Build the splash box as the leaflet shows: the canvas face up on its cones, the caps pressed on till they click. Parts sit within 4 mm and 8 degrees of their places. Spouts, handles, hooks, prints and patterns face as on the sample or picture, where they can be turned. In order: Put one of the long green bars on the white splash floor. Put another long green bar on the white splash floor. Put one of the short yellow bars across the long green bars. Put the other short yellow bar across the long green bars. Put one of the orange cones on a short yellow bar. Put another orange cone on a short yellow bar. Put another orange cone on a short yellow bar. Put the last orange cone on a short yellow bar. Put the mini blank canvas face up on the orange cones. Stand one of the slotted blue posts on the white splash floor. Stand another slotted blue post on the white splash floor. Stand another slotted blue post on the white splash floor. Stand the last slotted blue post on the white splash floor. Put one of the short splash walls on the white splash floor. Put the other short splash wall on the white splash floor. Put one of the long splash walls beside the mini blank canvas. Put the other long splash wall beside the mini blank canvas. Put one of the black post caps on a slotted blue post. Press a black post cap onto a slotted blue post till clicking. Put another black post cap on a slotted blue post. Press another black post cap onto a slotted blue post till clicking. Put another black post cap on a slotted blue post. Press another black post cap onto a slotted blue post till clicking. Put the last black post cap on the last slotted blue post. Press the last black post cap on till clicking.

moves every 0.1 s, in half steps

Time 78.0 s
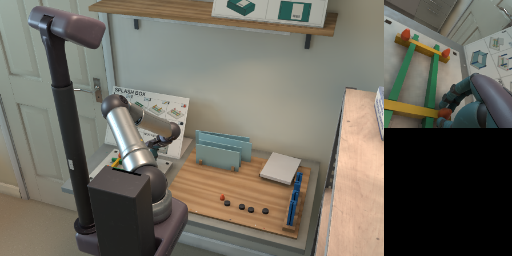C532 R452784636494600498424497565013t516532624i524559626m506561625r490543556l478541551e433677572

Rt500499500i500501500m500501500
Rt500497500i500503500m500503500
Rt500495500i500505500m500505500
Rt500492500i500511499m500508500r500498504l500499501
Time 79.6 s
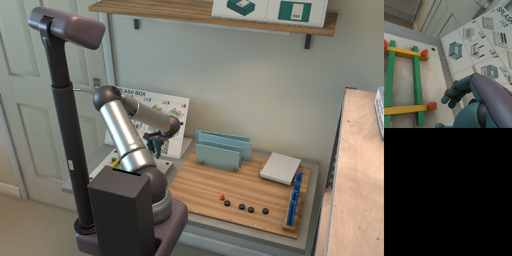C532 R460769631496600500447498585032t515524624i524570626m506571626r490541566l479539559e429664563

R609484427499560497500e502468482
R624500417499562496500e508484495
R632510412499562496500e514498507
R637520409499560497500e524508521
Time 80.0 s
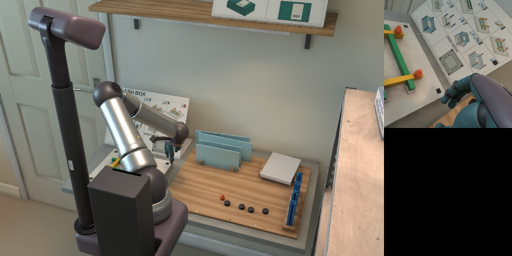C532 R479768618497600501480499598032t515524624i524570626m506571626r490541566l479539559e431660562

R640524408499556497500e539518533
R642528409499552497500e551528542
R640528408499546497500e562534546
R640530408499540497500e573540550
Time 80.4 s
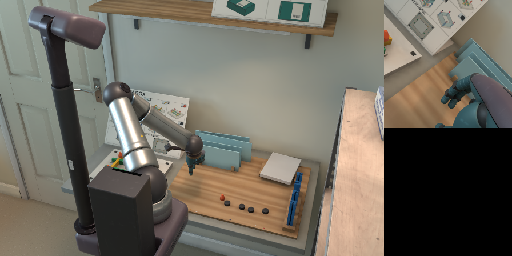C532 R500772605499600501508499600032t515524624i524570626m506571626r490541566l479539559e439663568

R638530407499536497500e586546550
R629532415499530497500e592548546
R615532425498524499500e589548541
R587530442498516499500
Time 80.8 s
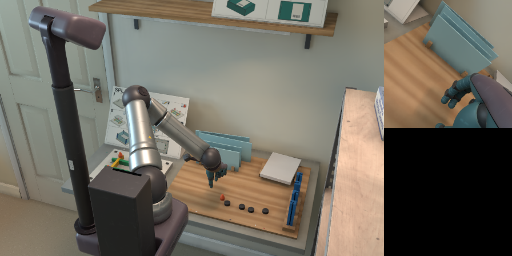C532 R525778589500600500530500595032t515524624i524570626m506571626r490541566l479539559e454671576

R562526459
R535518474500504500500
hold
hold
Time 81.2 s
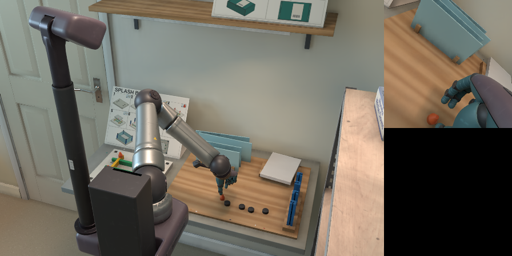C532 R533782584500600500534500594032t515524624i524570626m506571626r490541566l479539559e462676579

hold
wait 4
R498500499
hold
hold
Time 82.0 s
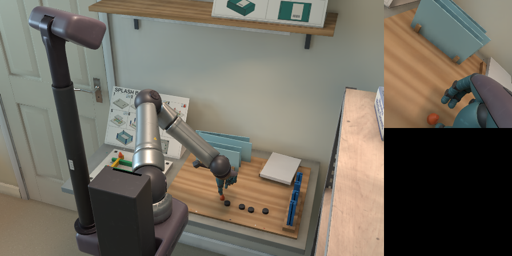C532 R533782584500600500534500594032t515524624i524570626m506571626r490541566l479539559e462676579

hold
R501510496
R501522496
R501536496
R501544498500502500500e504542512
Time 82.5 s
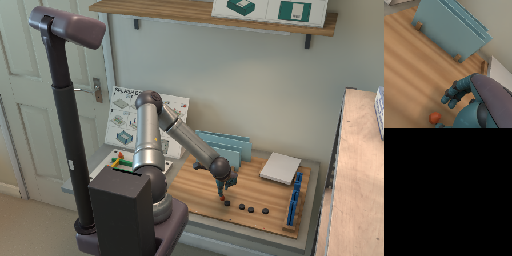C532 R533785584500600500534500594032t515524624i524570626m506571626r490541566l479539559e463678579

R501544498
R499538497
R499524497
hold
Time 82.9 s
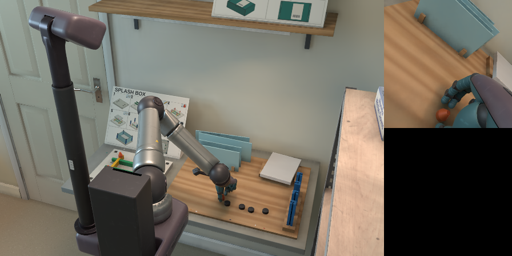C532 R532792584500600500534500594032t515524624i524570626m506571626r490541566l479539559e463684581

hold
Rt500507500i500492500m500493500
R501500498t500513500i500487500m500487500
Rt500503499i500497499m500498499
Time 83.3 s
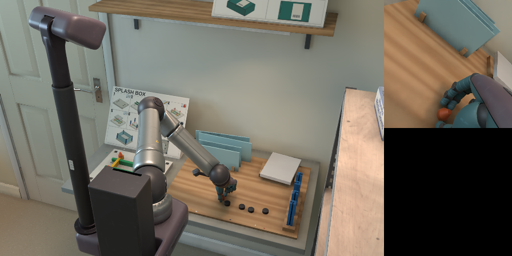C532 R532792584500600500534500594020t515529625i524564626m506565626r490541566l479539559e463685581

Rt500508498i499495498m500496498r500500498l500500499
Rt501512496i499494497m500495497r500500497l501500497
Rt501509498i499495499m500495499
Rt501506499r500500497
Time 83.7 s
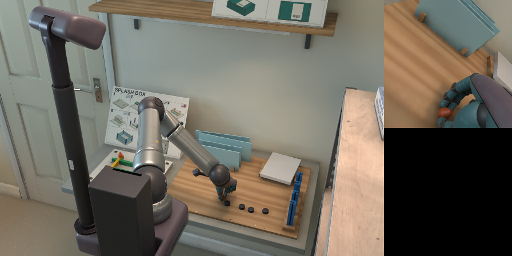C532 R533792584500600500534500594014t515533624i524561625m507562625r490541564l479539557e464685581

Rt501507499r500500497l500500498
Rl500500498
Rr500500497l500500498
Rt500507498l500501498
